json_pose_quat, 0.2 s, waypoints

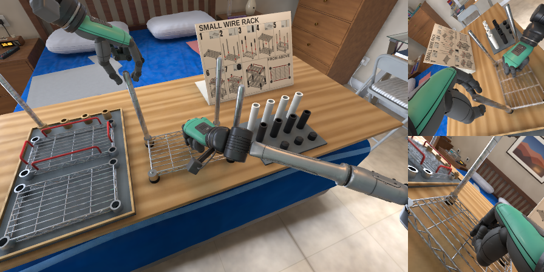R 523 99 233, 28 28 -92, 64 66 40, 0, tips 21 44 80, 17 51 125, 6 44 74, -10 40 66, -22 38 60. L 545 242 444, -2 1 -100, -60 80 2, 23, tips 15 -28 125, 24 -65 125, 6 -65 125, -10 -40 62, -22 -40 56. Base. Head 6 39. Camera 141 8 683, 68 8 -73, 10 -100 -1
{"right": {"position": [0.523, 0.099, 0.233], "rotation": [0.079, 0.368, 0.907, 0.186], "gripper": 0.000, "thumb": [0.021, 0.044, 0.080], "index": [0.017, 0.051, 0.125], "middle": [0.006, 0.044, 0.074], "ring": [-0.010, 0.040, 0.066], "little": [-0.022, 0.038, 0.060]}, "left": {"position": [0.545, 0.242, 0.444], "rotation": [0.006, 0.319, -0.948, -0.007], "gripper": 0.023, "thumb": [0.015, -0.028, 0.125], "index": [0.024, -0.065, 0.125], "middle": [0.006, -0.065, 0.125], "ring": [-0.010, -0.040, 0.062], "little": [-0.022, -0.040, 0.056]}, "base": [0.000, 0.000, 0.000], "head": [0.099, 0.684]}

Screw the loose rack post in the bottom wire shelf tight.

{"right": {"position": [0.524, 0.096, 0.217], "rotation": [0.075, 0.371, 0.909, 0.173], "thumb": [0.021, 0.044, 0.081], "index": [0.017, 0.052, 0.125], "middle": [0.006, 0.044, 0.075]}, "left": {"position": [0.546, 0.242, 0.444], "rotation": [0.003, 0.524, -0.852, -0.005], "gripper": 0.022, "thumb": [0.015, -0.029, 0.125], "index": [0.024, -0.066, 0.125], "ring": [-0.010, -0.040, 0.063], "little": [-0.021, -0.040, 0.060]}}
